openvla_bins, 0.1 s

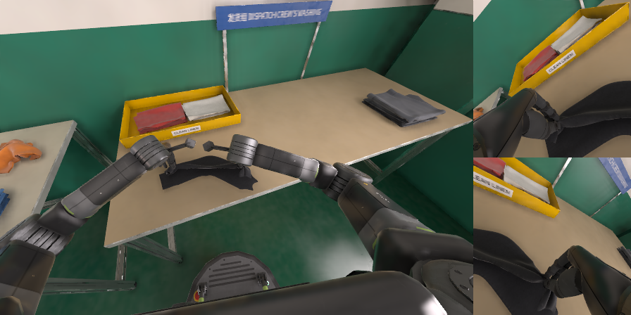R 19 22 626, -1 63 78, 20 -76 62, 0, tips 15 37 125, 22 50 126, 4 50 126, -13 47 122, -28 49 110. L -252 25 622, -2 61 80, 41 73 -55, 0, tips 15 -37 126, 21 -51 126, 7 -49 126, -13 -47 122, -28 -49 109. Base. Head -8 48. Camera 560, 1 -63 -78

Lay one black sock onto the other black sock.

128 133 128 128 128 128 0 128 128 128 128 128 128 128 128 128 128 128 128 128 128 128 128 133 128 128 128 128 0 128 128 128 128 128 128 128 128 128 128 128 128 128 128 128 128 128 128 128 128
